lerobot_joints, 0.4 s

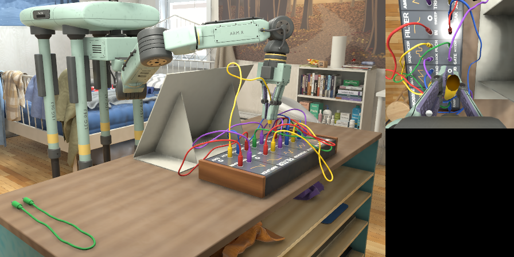R joints 33 114 -89 79 107 -102 137, 786 54 136, 0 -16 -99, -100 0 0, 10. Torso joints 601. Base. Camera 1338 -927 368, -64 73 -24, 76 65 0
{"j1.pos": 33.0, "j2.pos": 114.2, "j3.pos": -88.6, "j4.pos": 78.9, "j5.pos": 107.2, "j6.pos": -102.2, "j7.pos": 136.6, "grip.pos": 9, "t1.pos": 601.4, "forward.pos": 0.0, "left.pos": 0.0, "turn_left.pos": 0.0}

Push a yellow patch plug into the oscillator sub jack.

{"j1.pos": 33.0, "j2.pos": 112.2, "j3.pos": -90.5, "j4.pos": 81.4, "j5.pos": 105.3, "j6.pos": -100.3, "j7.pos": 138.2, "grip.pos": 5, "t1.pos": 601.2, "forward.pos": 0.0, "left.pos": 0.0, "turn_left.pos": 0.0}
